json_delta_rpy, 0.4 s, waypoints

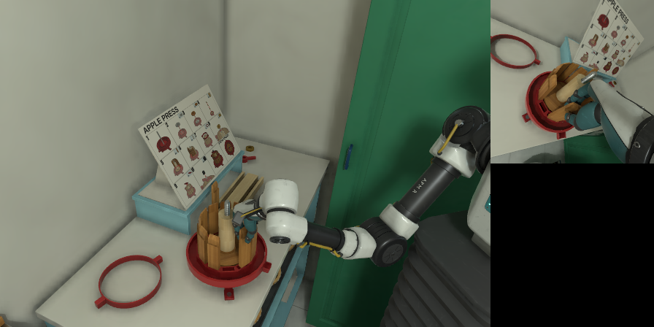R 508 -301 1031, 0 0 -100, 34 -94 0, 6, tips 15 36 124, 25 56 126, 7 58 125, -9 40 61, -19 36 57. Base. Camera 729 379 1727, -25 -80 -55, -96 28 3

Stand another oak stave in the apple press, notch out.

{"arm": {"position": {"x": 1.3, "y": -3.2, "z": -3.5}, "rotation": {"roll": 0.1, "pitch": -0.4, "yaw": -2.1}, "grip": 0.00, "thumb": {"thumb_x": 3.1, "thumb_y": 24.1, "thumb_z": -9.7}, "index": {"index_x": -3.4, "index_y": -13.0, "index_z": -5.1}, "middle": {"middle_x": -1.1, "middle_y": -9.4, "middle_z": -4.6}, "ring": {"ring_x": -0.2, "ring_y": 0.2, "ring_z": -0.5}, "little": {"little_x": 0.0, "little_y": 0.4, "little_z": -0.3}}}
